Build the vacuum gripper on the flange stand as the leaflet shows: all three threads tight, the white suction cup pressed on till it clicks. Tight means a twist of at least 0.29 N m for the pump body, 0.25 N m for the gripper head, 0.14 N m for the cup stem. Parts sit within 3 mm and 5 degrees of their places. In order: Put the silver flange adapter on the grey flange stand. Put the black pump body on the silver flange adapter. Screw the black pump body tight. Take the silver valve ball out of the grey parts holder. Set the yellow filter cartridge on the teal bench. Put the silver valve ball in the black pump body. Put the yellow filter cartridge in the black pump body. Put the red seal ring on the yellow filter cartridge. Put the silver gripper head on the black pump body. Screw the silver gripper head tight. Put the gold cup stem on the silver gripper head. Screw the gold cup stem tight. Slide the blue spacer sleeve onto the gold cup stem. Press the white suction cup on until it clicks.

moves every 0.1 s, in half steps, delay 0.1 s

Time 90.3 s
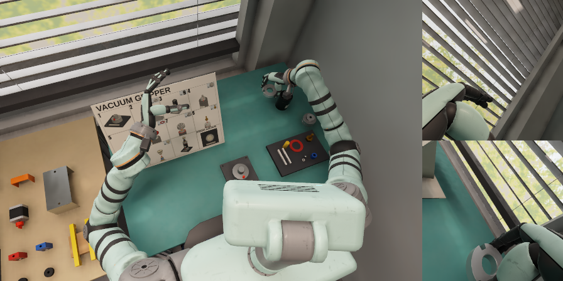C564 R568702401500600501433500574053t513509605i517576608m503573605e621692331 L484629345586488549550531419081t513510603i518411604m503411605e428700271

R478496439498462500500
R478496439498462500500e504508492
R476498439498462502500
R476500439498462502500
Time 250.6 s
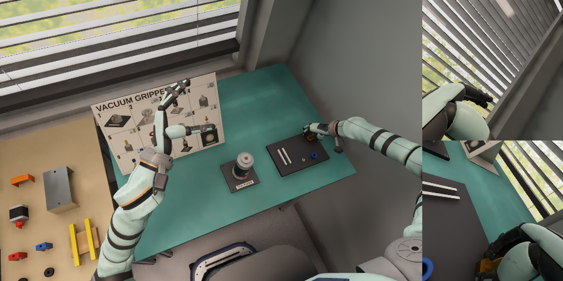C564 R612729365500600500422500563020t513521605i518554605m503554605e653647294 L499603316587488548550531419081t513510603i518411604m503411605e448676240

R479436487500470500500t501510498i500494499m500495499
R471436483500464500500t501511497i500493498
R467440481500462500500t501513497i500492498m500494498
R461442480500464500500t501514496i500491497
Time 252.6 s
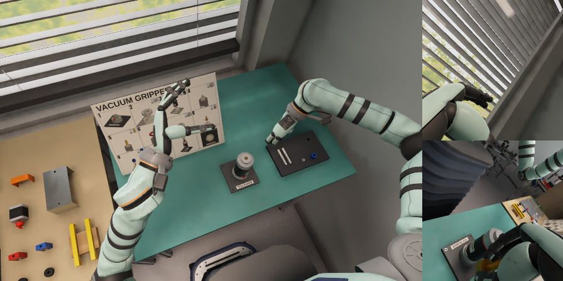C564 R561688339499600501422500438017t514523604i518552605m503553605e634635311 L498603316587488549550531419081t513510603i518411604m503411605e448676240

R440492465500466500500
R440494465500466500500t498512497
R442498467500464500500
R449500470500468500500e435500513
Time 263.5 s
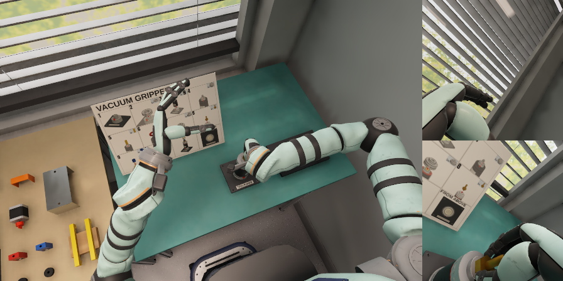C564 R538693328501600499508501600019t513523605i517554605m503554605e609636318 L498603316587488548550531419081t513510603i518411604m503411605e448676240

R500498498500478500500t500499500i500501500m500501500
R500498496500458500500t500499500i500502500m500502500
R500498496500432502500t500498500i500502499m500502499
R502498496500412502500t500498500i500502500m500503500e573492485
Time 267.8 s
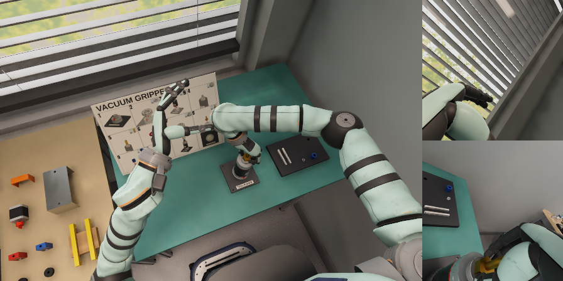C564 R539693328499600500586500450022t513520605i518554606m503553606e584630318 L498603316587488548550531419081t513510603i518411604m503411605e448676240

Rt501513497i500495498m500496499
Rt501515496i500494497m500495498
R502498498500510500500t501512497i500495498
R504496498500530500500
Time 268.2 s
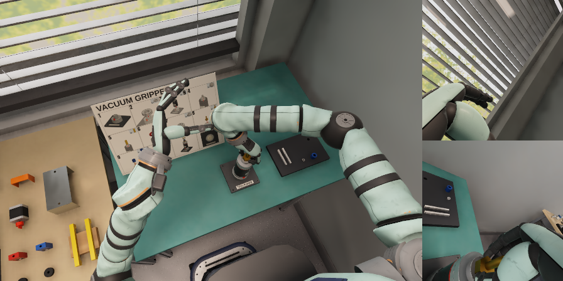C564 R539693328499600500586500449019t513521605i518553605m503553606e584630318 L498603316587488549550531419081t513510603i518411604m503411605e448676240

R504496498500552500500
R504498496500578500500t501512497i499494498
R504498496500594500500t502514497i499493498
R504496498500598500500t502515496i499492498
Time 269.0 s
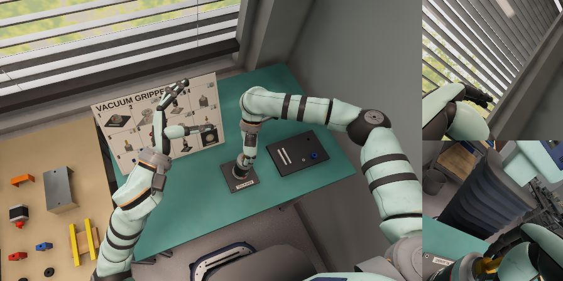C564 R539693327500600501479501402019t511522604i518553605m503553605e601630319 L498603316587488548550531419081t513510603i518411604m503411605e448676240

R504498498500600502500e582490490
R504496498500600502500
R504496498500598502500t506514496m500494498
R504498498500600502500e547456488
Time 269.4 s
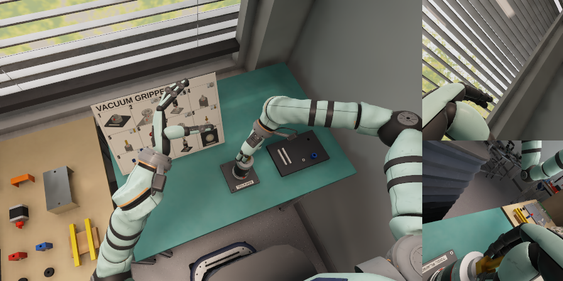C564 R538694327501600501417502444019t511523604i518553605m504554605e618628317 L498603316587488548550531419081t513510603i518411604m503411605e448676240

R504498498500594502500
R504498496500578502500
R502498494500568502500t503512497i499489496
R502498492498570500500e514520495
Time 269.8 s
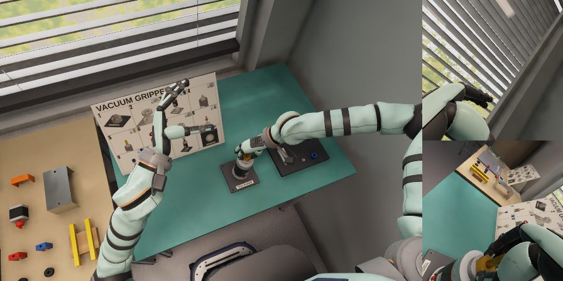C564 R538694328501600501400501507018t513523604i518555606m503554605e625616315 L498603316587488548550531419081t513510603i518411604m503411605e448676240

R502498494498578500500e526566495
R504498496502590500500
R502496496502596500500
R502498496502600502500
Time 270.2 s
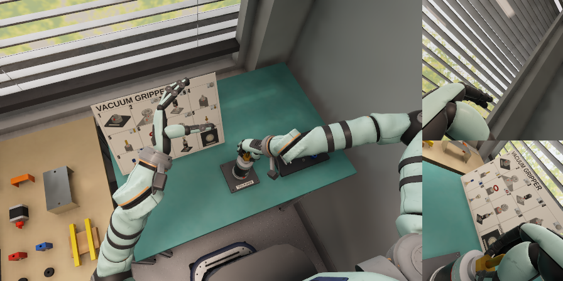C564 R538694328501600499424502565018t514524604i517555605m503553605e627623315 L498603316587488549550531419081t513510603i518411604m503411605e448676240

R500498496502600500500e433518519
R500496496502594500500
R500496498502582500500
R500496498502562498500
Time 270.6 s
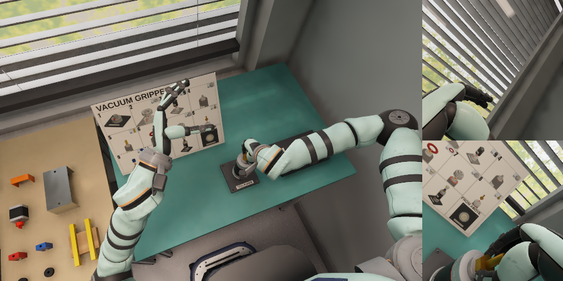C564 R539694328500600499487501599018t514523604i517555605m503553605e614628318 L498603316587488548550531419081t513510603i518411604m503411605e448676240

R500496496502532498500
hold
hold
hold
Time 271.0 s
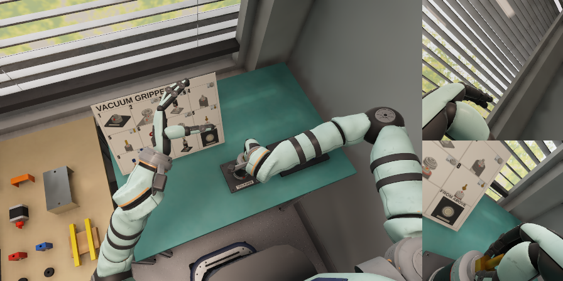C564 R539694328500600500508500600018t514523604i517554605m503553605e606627319 L498603316587488548550531419081t513510603i518411604m503411605e448676240

R500496496500498500500t500509498i500493498m500497499
R500496496500494500500t500502500i500498500m500499500
R500496496500478500500t500499500i500501500m500501500
R500496496500458500500t500499500i500501500m500501500
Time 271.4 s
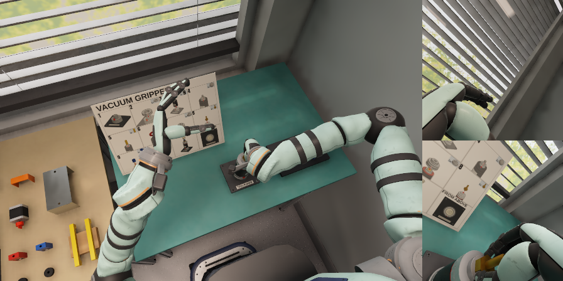C564 R538694328500600500503500600020t514522605i517555605m503553606e607627319 L498603316587488549550531419081t513510603i518411604m503411605e448676240

R502498496500434500500t500498500i500502500m500502500e562502491
R502498496500414500500t500497500i500502500m500502500
R500498496500404500500t500495500i500505500m501508500
R500498496498400502500i500505500m501508499
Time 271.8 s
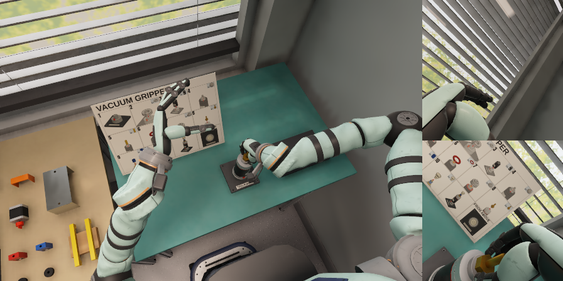C564 R539694327502600500450501587026t514520605i517559606m503556606e619628317 L498603316587488548550531419081t513510603i518411604m503411605e448676240

R502496496498402502500t499498500m501505499
R502498496498406502500i500501500e514452495
R502496498498414502500
R500494502500424502500
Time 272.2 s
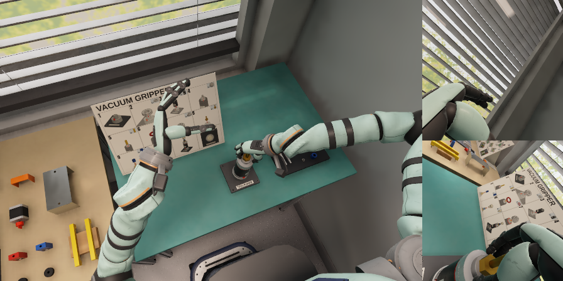C564 R539694327502600500405502530034t513517605i517563606m504563605e627621314 L498603316587488549550531419081t513510603i518411604m503411605e448676240

R498496502500426500500e496528502
R500496500500416500500
R504496496498404502500
R502498496498402502500
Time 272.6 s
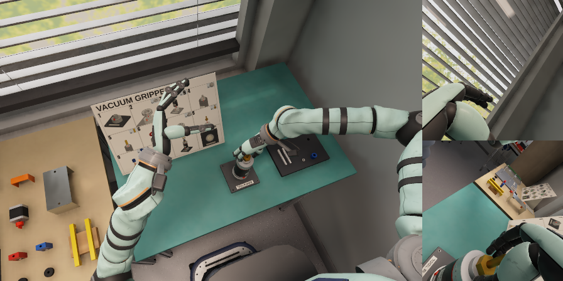C564 R539694327501600501405502469033t513517605i517562606m504563605e626624315 L498603316587488549550531419081t513510603i518411604m503411605e449676240

R500498498500402500500
R500498498500400498500
R500496496500400498500
R500496498502402498500e412498508
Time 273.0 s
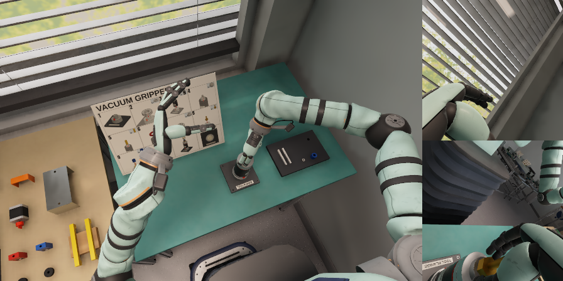C564 R539694327499600500445500417033t513517605i517562606m504563605e613632318 L498603316587488549550531419081t513510603i518411604m503411605e449676240

R500498498502402498500
R502498500502402498500
R502496500504402498500
R502498500504400498500e434486493
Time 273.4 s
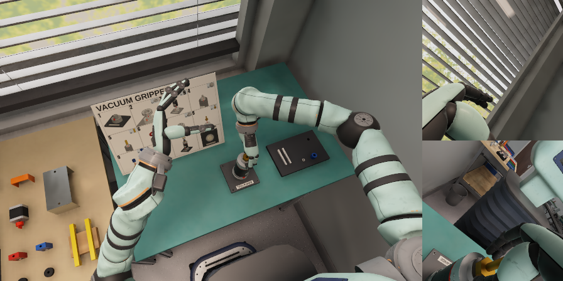C564 R539694327498600499526500404033t513517605i517562606m504563605e596632319 L498603316587488549550531419081t513510603i518411604m503411605e449676240

R502496502504404498500
R502496502504418498500
R502496500504440498500
R502496500504468498500
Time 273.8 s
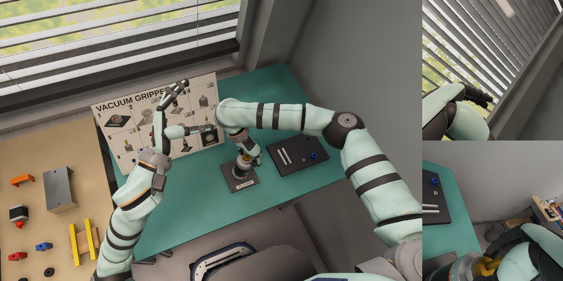C564 R539694327498600499580501441033t513517605i517562606m504563605e585630318 L498603316587488548550531419081t513510603i518411604m503411605e449676240

hold
hold
hold
Rt500505500i500495500m500497500
Rt500506500i500494500m500496500
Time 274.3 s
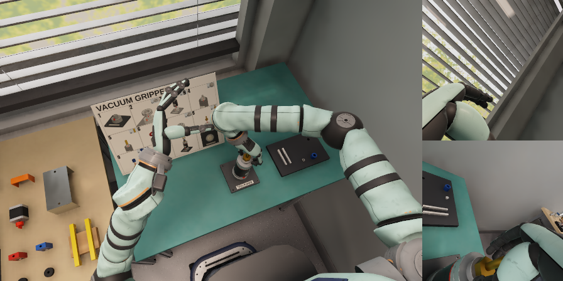C564 R539694328499600500585501448033t513517605i517562606m504563605e584630318 L498603316587488549550531419081t513510603i518411604m503411605e448676240

Ri500494500m500496500
Rt500499500i500494500m500496501
Rt500499500i500494500m500496501
Ri500494500m500495500
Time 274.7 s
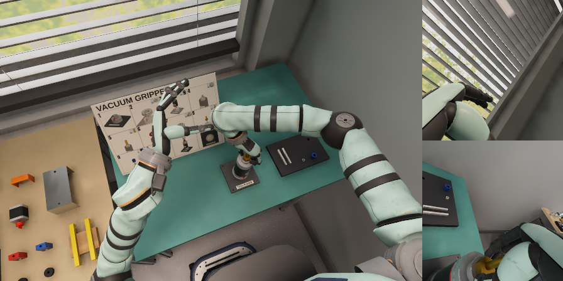C564 R539693328499600500585501448025t513519605i517555606m504558605e584630318 L498603316587488549550531419081t513510603i518411604m503411605e448676240

Ri500498499m500494499
Rm500494499
Rm500495500
Rt501507499i500495500m500500499
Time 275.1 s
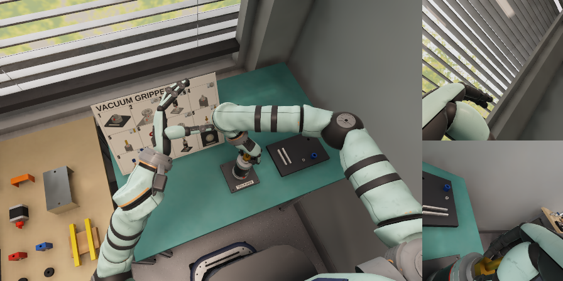C564 R539693328499600500585501448022t512518605i517553605m504552606e584630318 L498603316587488548550531419081t513510603i518411604m503411605e448676240

Rt501512498i500492499m500499499
Rt501512497i500492497m500498498
R502498498500506500500t501512497i500491497m500496498
R502498498500524500500
R502498498500548500500m500496499
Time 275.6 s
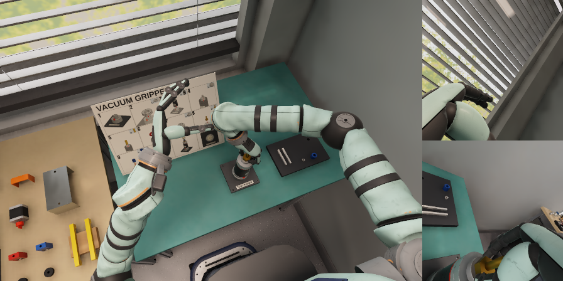C564 R539694328500600500584500446019t512520605i518552606m504552605e584630318 L498603316587488549550531419081t513510603i518411604m503411605e448676240

R502498498500574500500
R504498498500592500500t502512497i499490497
R504498498500598502500t503514497m500496499
R502498498500598502500t504515496i498489496m500495498e562502507
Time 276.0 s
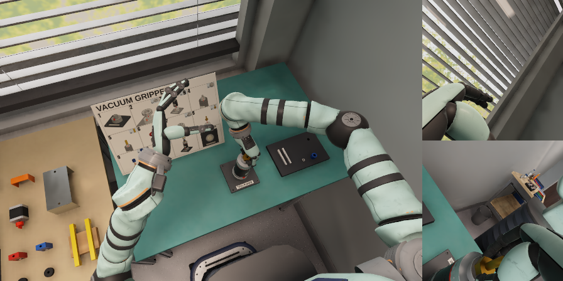C564 R539694327500600500545500411019t511520604i519551606m503552605e589630319 L498603316587488548550531419081t513510603i518411604m503411605e448676240

R502498498500598500500t504516496
R504498498500598500500i499488496
R504498498500598502500
R502498498500598502500i499488496e584490490
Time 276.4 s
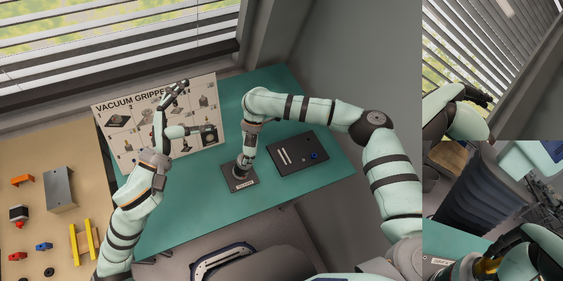C564 R539694327501600501472501404018t511521604i518551606m503551605e605631319 L498603316587488548550531419081t513510603i518411604m503411605e448676240

R504498498500598502500
R504498498500600502500
R504498500500600502500e551460488
R504498500500594500500t505515497
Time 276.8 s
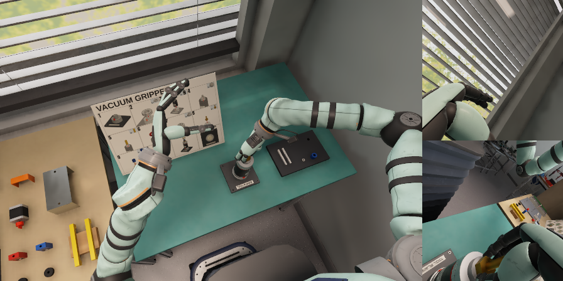C564 R538694327501600501413501450018t511521604i518552606m503552605e621627316 L498603316587488548550531419081t513510603i518411604m503411605e448676240

R504498498500580500500e500430498
R504498496500568502500e494444498
R504500494500568500500e512504495 Le502498498
R504500494500578500500
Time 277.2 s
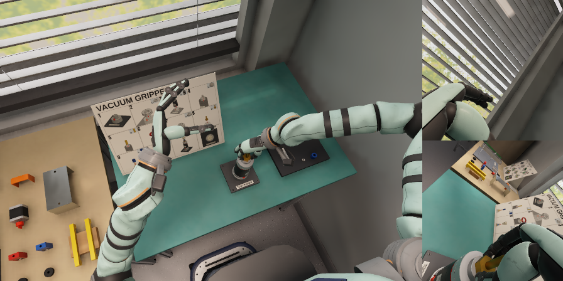C564 R538694327501600500401501512018t513522605i518553606m503552605e624614315 L498603316587488548550531419081t513510603i518411604m503411605e448676240

R504500496502588502500
R504498496502594502500
R502498496502596500500t502513496
R502500496502598500500
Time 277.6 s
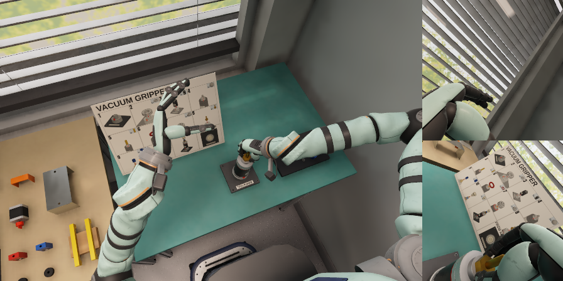C564 R538694328501600499428501570018t514522605i518554606m503552605e625623315 L498603316587488548550531419081t513510603i518411604m503411605e449676240

R502498496502596500500e425508517
R502498496502584498500
R502498498500566498500
R502498496500538498500t500513497i499486495
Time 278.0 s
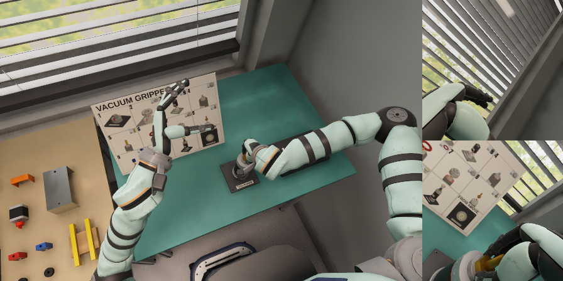C564 R538694328500600499491501600018t514522605i518553606m503551605e610625319 L498604316587488549550531419081t513510603i518411604m503411605e449677240

hold
hold
hold
Rt500511498i500490497m501497499
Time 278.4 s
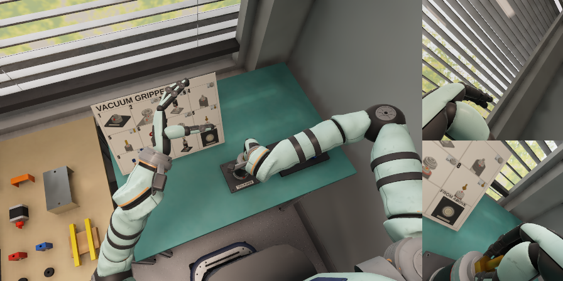C564 R538694328500600499508501600018t513521605i517552606m503551605e605625320 L498603316587488548550531419081t513510603i518411604m503411605e449676240

R502498494500494500500t500504499i500497499m500499500
R502498494500476500500t500499500i500501500m500501500
R500498496500458500500i499501500m500501500
R500498496500432500500t500498500i499501500m500502500
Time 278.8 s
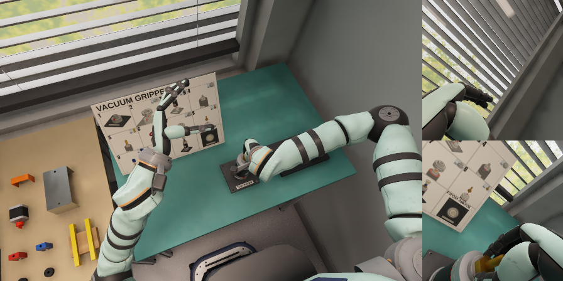C564 R538694328500600499496501600021t513521605i518555606m503553605e608625319 L498603316587488548550531419081t513510603i518411604m503411605e449676240

R502498494500408500500t500497500i500501500m500502500e575502485
R502498494500396500500t500494500i500506499m500507500
R500498494500396502500i500509499m500509500
R500498496498404502500t500498500i500508498m501509499e538468488
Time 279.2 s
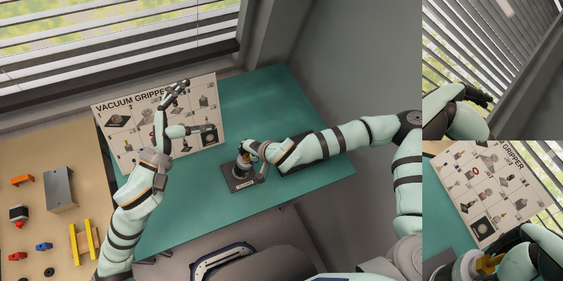C564 R539694327502600500432502574030t513516605i517559606m503558605e622625316 L498603316587488549550531419081t513510603i518411604m503411605e449676240

R502496496498410502500t500501500i501503500m501504500e508444496
R500496498498418502500i501499500m501500500 Le498500500
R500496502500428502500e484474505
R500498502500432502500i500498500e500528502
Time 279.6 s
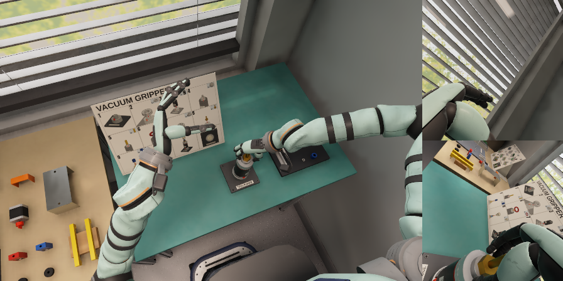C564 R539694327502600500401502516035t513516605i518564605m504563605e625615315 L498604316587488549550531419081t513510603i518411604m503411605e449676239

R500494500500422500500
R502496496500406500500
R502496494498398502500
R500496496498396500500
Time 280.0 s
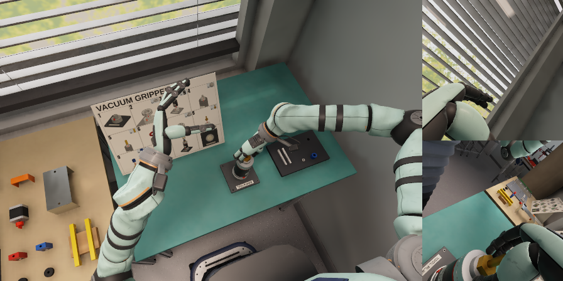C564 R539694327501600501412501453034t513516605i518562605m504563605e623624316 L499603316587488549550531419081t513510603i518411604m503411605e448676240

R500498496500396500500
R500498496500398498500
R500498498502398498500e404500508
R500498500502396498500
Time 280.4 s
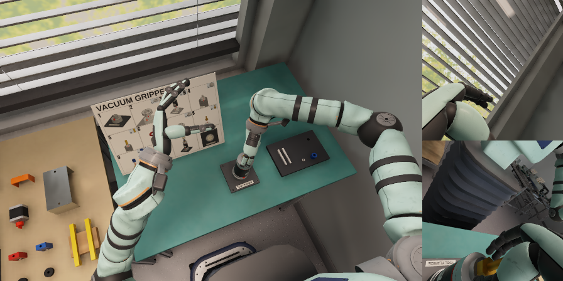C564 R539694327499600500472499404034t513516605i518562605m504563605e608632319 L498603316587488549550531419081t513510603i518411604m503411605e448676240

R502498500502396498500
R502498498504396498500
R502496500504396498500e434488493
R502496500504396498500
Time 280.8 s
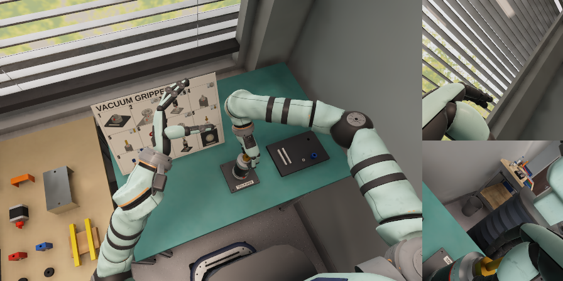C564 R539694327498600499549500413034t513516605i518562605m504563605e591631319 L498603316587488549550531419081t513510603i518411604m503411605e449676240

R502498500504406498500
R502496502504420498500e478492495
R502496500504448498500
R502496498502478498500
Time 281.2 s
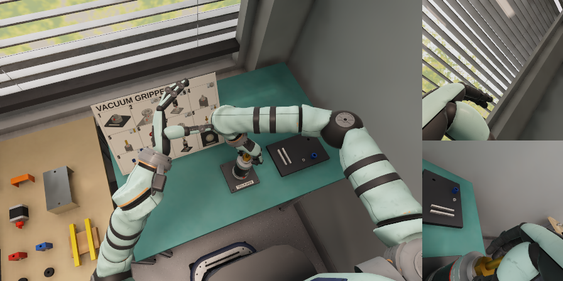C564 R539694328499600499592500461034t513516605i518562605m504563605e584629318 L498603316587488548550531419081t513510603i518411604m503411605e448676240

hold
R500498500
hold
Rt499501500i500499500
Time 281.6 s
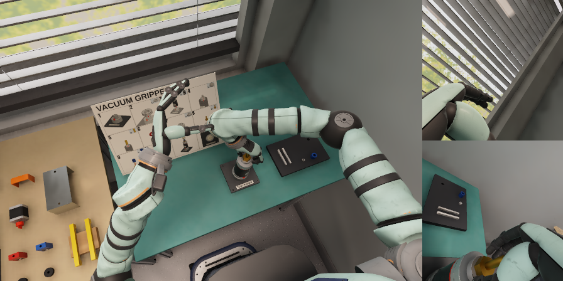C564 R539694328500600499594500466034t513516605i518562605m504563605e583629318 L498603316587488549550531419081t513510603i518411604m503411605e448676240

Rt499505500i500495500m500495500
Rt500506500i500495500
Rt500506500i500495500m500495500
Rt500500499i500494500m500495500
Ri500495500m500495500
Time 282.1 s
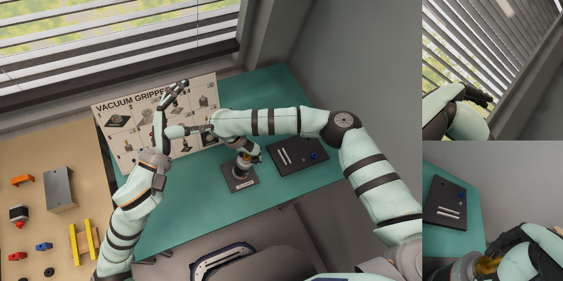C564 R539694328500600499594500466026t513519605i518557605m504558605e583629318 L498603316587488549550531419081t513510603i518411604m503411605e448676240

Ri500494500m500495500
Ri500499500m500495500
Rm500495500
Rt501506499i499494498m500499499
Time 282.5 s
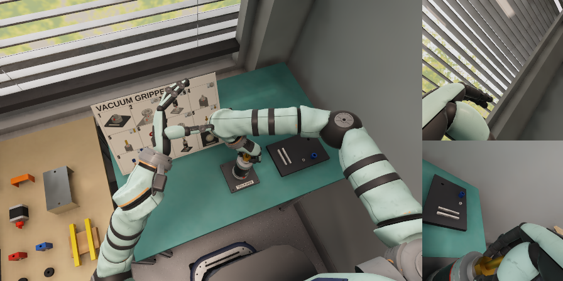C564 R539694328500600499594500466022t512518604i518553606m504552605e583629318 L498603316587488548550531419081t513510603i518411604m503411605e448676240

Rt501515497i499488496m500497498
Rt502518495i499486495m500496497
Rt501517496m500495498
R502496498500514502500
R502496496500534502500
R502496496500558500500m500494498
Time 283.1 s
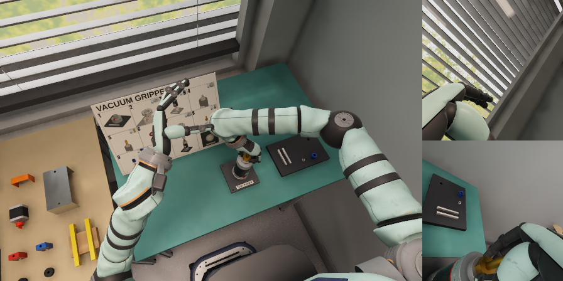C564 R539694328499600500592500462019t513520604i518552605m504552605e583629318 L498603316587488548550531419081t513510603i518411604m503411605e448676240

R502496496500582500500
R502496496500594500500t502519494i499487495m500494497
R500496496500596500500t502516496i499488496m500495498
R500496496500596500500
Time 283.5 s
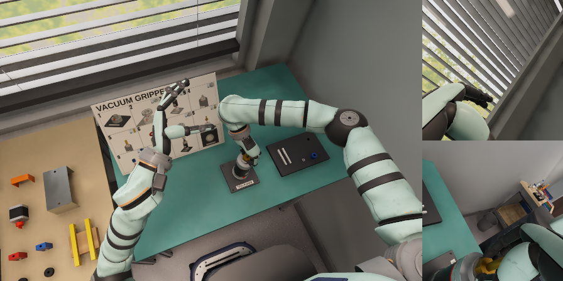C564 R539694328500600500556500417018t512520604i518551605m503551605e587628318 L498603316587488548550531419081t513510603i518411604m503411605e448676240

R500498496500596500500t502517496i500487496m501494498
R500498498500596502500t502520494i500486495m501493497
R500496498500596502500t502522493i499485494m501492496
R502498498500596500500i498484493
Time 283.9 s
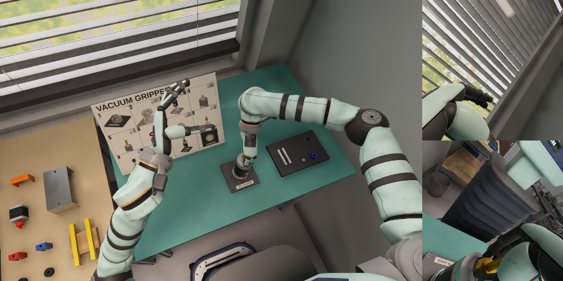C564 R539694327500600501484501401018t512521604i519550606m504552605e601629319 L498603316587488548550531419081t513510603i518411604m503411605e448676240

R502498500500596500500m500491496
R500498500500596502500
R502498502502594502500
R502498502502592500500
